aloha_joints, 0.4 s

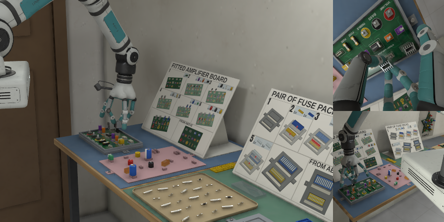R joints -38 54 89 5 45 14, 484 354 66, -14 -4 -99, 92 35 -15, 15, tips 0 -23 146, 89 -29 145, 7 9 146, -7 9 147, -90 -29 145. Torso joints 761. Base. Camera 228 -1583 650, 21 94 -27, 98 -22 0
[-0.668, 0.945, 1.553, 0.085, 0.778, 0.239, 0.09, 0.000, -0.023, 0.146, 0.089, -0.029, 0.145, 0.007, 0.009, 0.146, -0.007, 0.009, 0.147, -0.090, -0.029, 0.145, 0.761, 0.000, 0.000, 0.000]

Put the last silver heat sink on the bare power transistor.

[-0.674, 0.947, 1.549, 0.085, 0.780, 0.245, 0.00, 0.000, -0.013, 0.141, 0.089, -0.029, 0.145, 0.002, 0.003, 0.142, -0.002, 0.001, 0.141, -0.089, -0.029, 0.145, 0.761, 0.000, 0.000, 0.000]
